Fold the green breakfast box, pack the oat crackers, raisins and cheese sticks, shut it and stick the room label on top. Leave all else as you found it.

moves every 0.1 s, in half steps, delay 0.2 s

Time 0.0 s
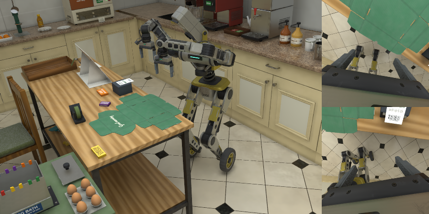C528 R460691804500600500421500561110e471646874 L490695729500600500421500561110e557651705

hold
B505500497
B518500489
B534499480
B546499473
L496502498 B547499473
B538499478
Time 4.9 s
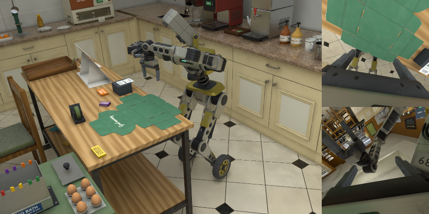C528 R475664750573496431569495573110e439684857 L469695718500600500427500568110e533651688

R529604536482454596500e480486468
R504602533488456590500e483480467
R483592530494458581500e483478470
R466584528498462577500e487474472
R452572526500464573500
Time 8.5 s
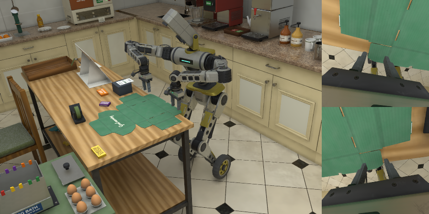C528 R456736761504600494444508582050e426674831 L505736689496600506444493582050e575675662

R503528499 L501526498
R505552498 L502552496e499518497
R503552499 L502552496e496518498
R500534500 L500532500e498508499
R500522500 L500522500
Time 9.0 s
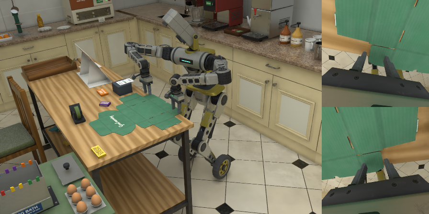C528 R456745761504600494444507582050e426676829 L505745688496600506444493582050e574678661

R500516500 L500516500
R500512500 L500512500
hold
R501512498499502497500
hold
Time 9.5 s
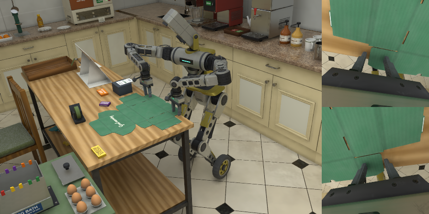C528 R456746761503600494444506582050e425677828 L505746689496600505444494583050e574678661

hold
R507508490 L494508508
R512504484 L489504514
R512502484 L488502516
R506502487 L494502508
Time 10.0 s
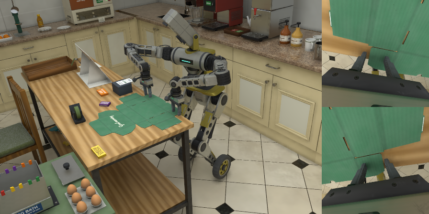C528 R457746760503600496444505583051e425677826 L504746689497600504444495582051e572678662

R503500475495496497500 L503500495505498504500
R500500453495490497500e496490458 L511500481505492503500
R499500433496486498500e494488439 L519500469504488502500
R497500423496486498500e496490429 L522500464502486501500
R497500419495484497500e500494431 L521500461502486501500
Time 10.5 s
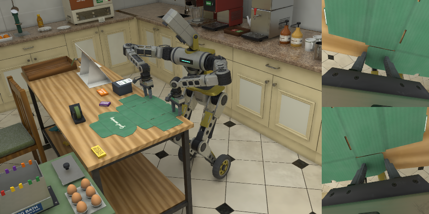C528 R456746751504600497439505579052e424675817 L507746684496600505438494579051e576678661

R498500421495484497500 L521500461503486504500
R500500431495486497500 L517500468503488504500
R501500443495490497500 L511500477502492501500
R503500461495492497500 L504502487502494501500
R503500475 L500500496
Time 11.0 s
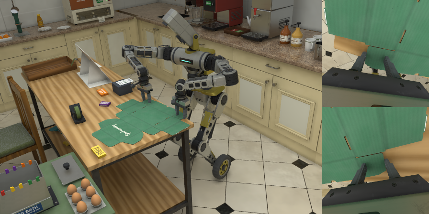C528 R455746736504600497432505573052e424674802 L512746676496600504431494572051e585679661

L498500499
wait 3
L495502506
R508502493
hold
R508500493
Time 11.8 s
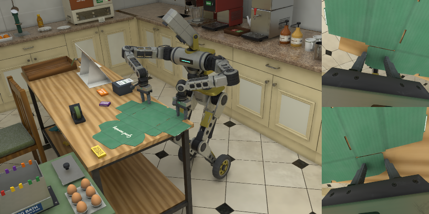C528 R454746734504600496430505572052e424674800 L513746674496600504430494571051e585679661

R508496493 L492498507
R508492493 L492492507
R508484493 L492486507
R511478492495500496500 L493480510505502504500
R511474492492500494500 L491476509507502508500
R511472490489500490500 L490472511511502510500
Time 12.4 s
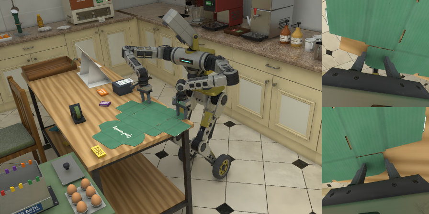C528 R454745734504600496430506572052e425673800 L513744674496600504430494571052e586678662

R512472488486500487500 L489472513512500512500
R512476488486498487500 L489476513512500512500
R512480488488498488500 L489482513512502512500
R509486491489500490500 L490488511511502510500
R499498502491500491500 L500500500509500509500
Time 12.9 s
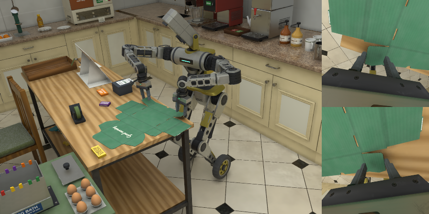C528 R456737733512599488431516571052e424673806 L512737675489599512431484570052e590678662

R490514511493500492500 L511514490507500508500
R487528514 L513528486
R490534511 L511534490
R496532505 L504532497
R501522498e500502496 L499524502
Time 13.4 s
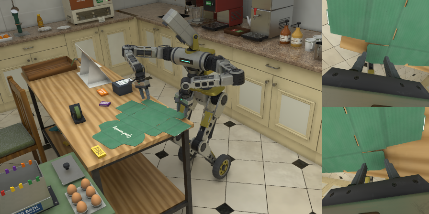C528 R454742735516597484432523570050e423677811 L514742673484597516432478570050e594681663

R501512498
L500504500
hold
hold
R508500493 L493500505
R513498486498500499500 L488500512502500501500
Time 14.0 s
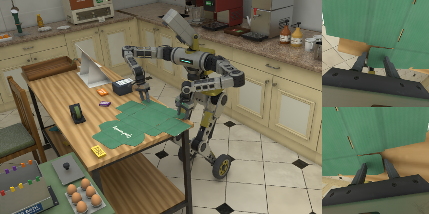C528 R454745735516597484432523570050e423677811 L513745674484597516432478570050e594682662

R510490489491500491500 L490490511511500510500
R506478492480500481500 L494480508520500519500
R508472493473498474500 L494474508525502526500e539504510
R509472491472498471500 L492472507528502529500
R509472491473500474500 L491470509528500529500
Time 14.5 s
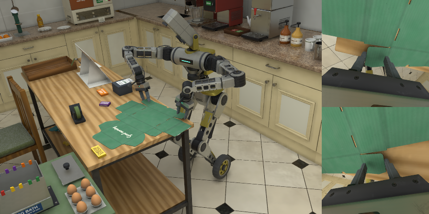C528 R455742733523594476435533568051e423680817 L512742675477594524434467567051e598683663

R508468493476500477500 L492470507524500525500
R511468490485500486500 L489470510514500513500
R517470484 L483470516506500505500
R526470473499500497500e497480470 L471468528
R534470466 L462468537
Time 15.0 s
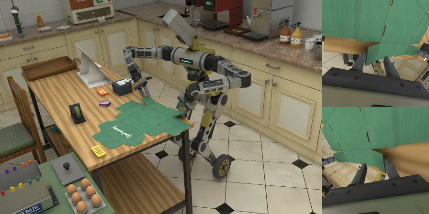C528 R458733730540582459443557559050e424682823 L509733677460582541443443559050e603685665

R539478461 L458476542
R542488460 L459490543
R542502460 L460502541
R540512459 L461512539
R535524464 L465524536
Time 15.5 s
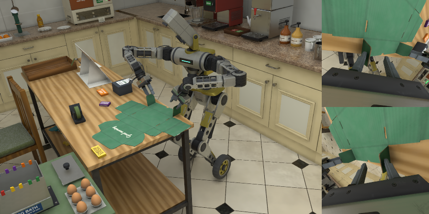C528 R468729720540582459443558559050e423678811 L499729688460582541443443559050e593683662

R531530468 L466532533e465502494
R529530472 L471532528
R526528475 L475528524
R517528484 L486528515
R508528493 L494528508
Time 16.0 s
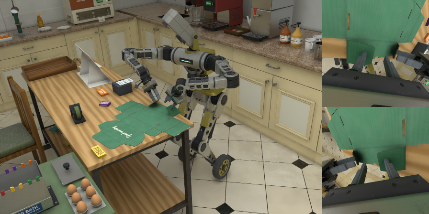C528 R476735712540582459443558559050e424680799 L491735696460582541443443559050e584684661

R503518499 L499518502
L500506500
L500504500
hold
hold
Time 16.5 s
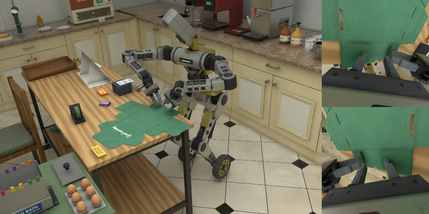C528 R477739711540582459443558559050e424682797 L490739698460582541443442558050e582685661

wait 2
R497498501 L500500500498500499500
R496480503504500502500 L502482496497500496500
R492456507506500505500 L506458492494500495500
R484434515510500511500e505448503 L514434485489500490500
R475428524515500516500 L525426476485500486500
R465438536519500520500 L538436463480500481500
R452454548523500522500 L548452452479500479500
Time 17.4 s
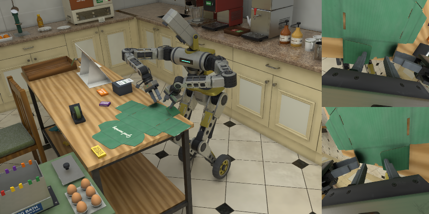C528 R474727714534587465439549563050e425673798 L493727694466587535439452563050e583678661

R442474556524500523500 L556472445478500476500e516462508
R434490555523500522500 L555490436478500476500
R417508529515500520500 L529508416479500483500
R400522496508500520500e499498506 L497522401481500493500
R394532475505500518500 L475530395483500498500
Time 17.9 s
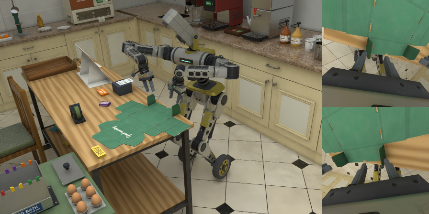C528 R460720726518597481433526569050e426666804 L505721681482597518432475569050e586671663

R398530464500500518500 L465530398483500498500
R410530448499502515500 L447530408484498501500
R418530431498502514500 L429530417485498504500
R422530422496500513500 L423530421485500504500e420510504
R423530421495500515500 L422530422485500504500e413508509
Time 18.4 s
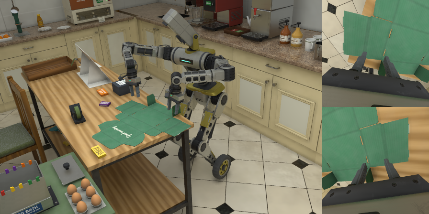C528 R434728717503599484430514570050e426669796 L495728655483599503432486572050e574674662

R427528422495502515500 L423528425487498505500
R434526430496502513500 L428526432487498505500
R456516452 L452516457
R482506478 L476508482495500502500
R497500492 L492502494
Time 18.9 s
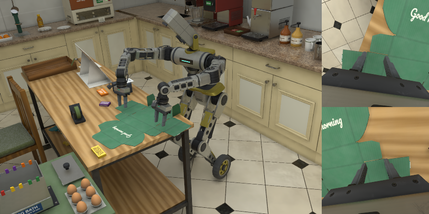C528 R414735698492598481430508571050e431675779 L476735635481598492431492572050e554678666

hold
R501502498499500502500
hold
hold
R496532500 L497532501
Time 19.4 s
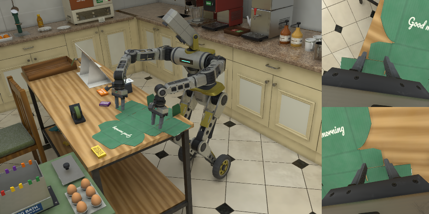C528 R414736697491598480429507570050e431675778 L475735635480598491431493572050e553678666

R496560500 L496560500
R498560499 L495558502
R503532495 L495532502
R509512491e506498487 L491514509
R512504488 L488506512
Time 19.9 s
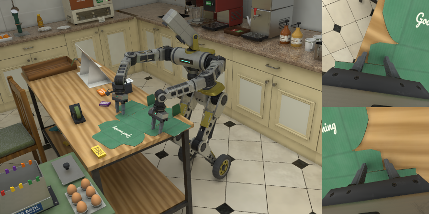C528 R413745697491598480430507571050e431680777 L474745635480598491431493572050e551683666

R512502488 L488502512
hold
R508498493 L491498509
R508492493 L491492509
R508484493 L491486509
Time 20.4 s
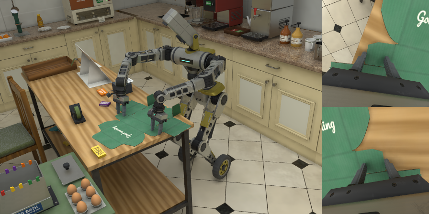C528 R414746696489598482430506571051e432679776 L473746636481598490431494572051e550683667

R511478492 L491478509503502504500
R511476492494498495500 L490474511505504507500
R511472490489496490500 L489472513508504511500
R511472490488496488500 L489472514512504512500
R514474489488496488500 L487474514512504512500
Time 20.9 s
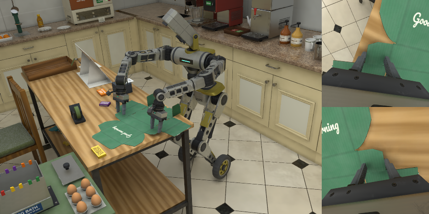C528 R415742695491598480430508571051e431677777 L473741636479597491432492573051e551681666

R514482489490496489500 L488482512513504511500
R511488492489496490500 L490488511511504510500
R502500501493498492500 L500500500507502508500
R490512511495498493500 L509512491505502507500
R487526514 L512526488
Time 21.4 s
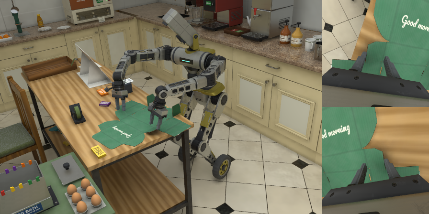C528 R416736694499596472429519568051e430677781 L472736637472596500434481573051e554681665

R490534511 L511534490
R496532505 L504532495
R500524500 L500524500
R501512498 L499512502
hold
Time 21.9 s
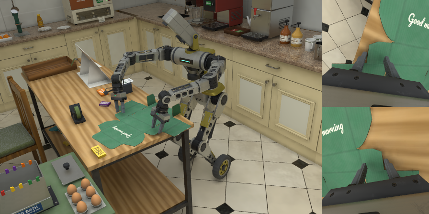C528 R414743697502595470429522567050e428681783 L474743635470595502435478573050e556685665

hold
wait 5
R508500493 L495502506
R512500488498500499500 L489500513502500501500
R511490490489498490500 L489490514511504510500
R510480494481494480500 L489480513520508519500
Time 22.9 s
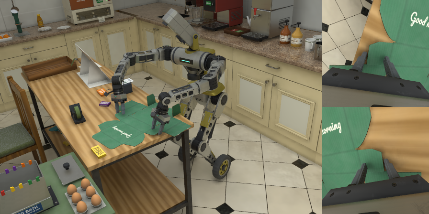C528 R415744695501595470429522567051e429682782 L473744636470595501435478573051e555685665

R512474493475490474500 L489474513525510526500
R511474492475490474500 L489474513527510526500
R510480494479492479500 L489478513521508521500
R504486495486496487500 L492484507514504513500e502520501
R504488497491498491500 L492486507509504509500e498528504
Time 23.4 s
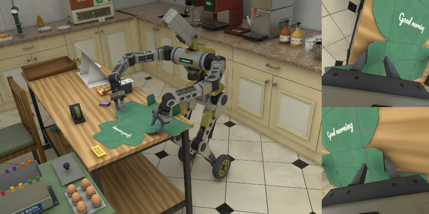C528 R416739695519587455431545557050e426686789 L472739637455587520445455570050e559689664

R504488497491498491500 L488486512506506510500e490546506
R504490497491498491500 L490486511506506510500e485562513
R504488497492498494500 L501490503508500506500e483562516
R509482491495498496500 L500490500e483536512
R517474484 L489480510502498501500e488508506
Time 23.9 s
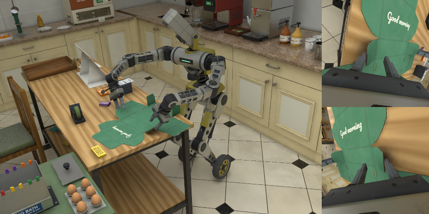C528 R417736694527581447435556551050e426688791 L470735640449581529452445568050e556701666

R529468472 L472468526e488490503
R537468465 L466466534
R542478460 L460478541
R540492459 L460490541
R540504459 L458502540
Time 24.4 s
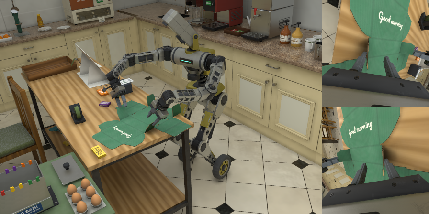C528 R425728686528580447435556550050e427685785 L464728646448580529451444567050e552700667

R539512461 L459514538
R534524466 L465526536
R531532468e514508471 L469532532
R531532473 L473532529
R527528477 L476528526
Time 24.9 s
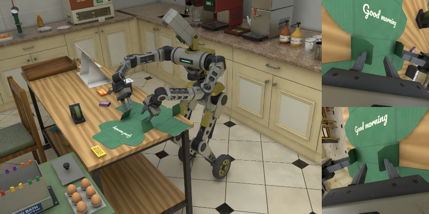C528 R433732677528580447435556550050e431686776 L455732655448580529451444567050e547703670

R516528485 L485528517
R508528493 L494526508
R501518498 L500518500
hold
L501504498
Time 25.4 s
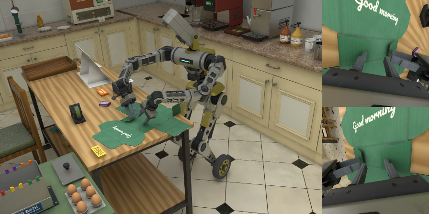C528 R438739673528580447435556550050e433689773 L451739660448580529452444567050e545706672

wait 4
R497498501 L501498498
R495478502503500504500 L503480495497498496500
R490454506507502508500 L507456490495498493500
R484432515513504511500 L516432481489498490500
R474426525515504514500 L525426472485496486500
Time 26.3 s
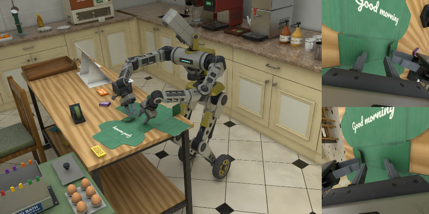C528 R437734674526582449434554552050e433685773 L451734659450582527450447568050e545703672

R462438537517506519500 L537436460480494481500
R451456547521506521500 L548454452479492479500
R443476554524506523500 L556474443478492476500
R440490564524506520500 L565492438480494477500
R447508581523504513500e484478541 L580510445486496478500
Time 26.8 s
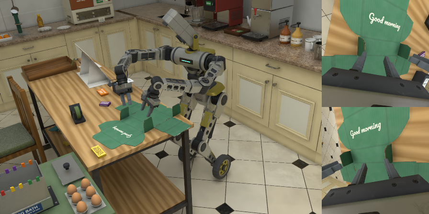C528 R424720686506594465429529564050e433672775 L464720646465594507437471573050e546690669

R458524595522504506500 L595524459494498480500
R474534601520502501500 L602532472499498479500
R483538600518502500500 L602538483501498480500
R493544601519502498500 L601544493502498481500
R500548600518500495500 L599548501504500482500
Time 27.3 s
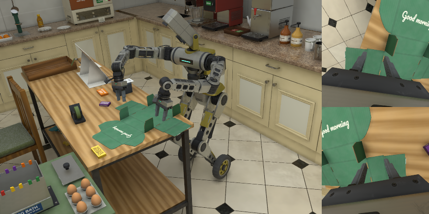C528 R417726709502598481430515570050e427670790 L486726637481598502432486572050e561691663

R505548596518500495500 L596548504506500483500
R503542586515500496500 L585542503505500485500e556524498
R503526553511500496500 L555526502
R500512522 L521510502502500496500
R499504506 L504502500
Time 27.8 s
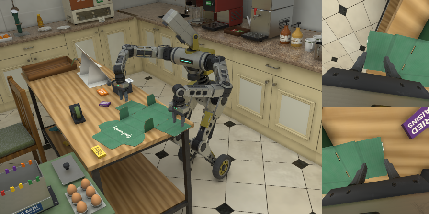C528 R417737731505600494431508572050e424674805 L509737638494600505431492572050e577697662

R499500502
L500500500
hold
hold
R500500500
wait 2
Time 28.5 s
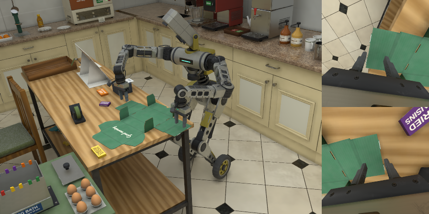C528 R417738732506600495431508572050e424674806 L509737638495600506431492572050e577697662

R500528500e500502496 L499528502
R500552500 L500552504
R501550498 L500550504
R502528496 L497528505500498500500
R508512493 L491512509
R513506486 L488504512
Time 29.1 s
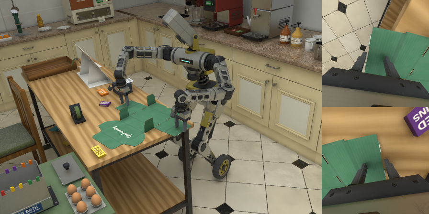C528 R418746732506600495431508572050e424676804 L509746639495600506430492571050e578701662

R515504487 L489502510
R512502488 L492500507
R511500490 L492498507
L492498507
R511496492 L492496507
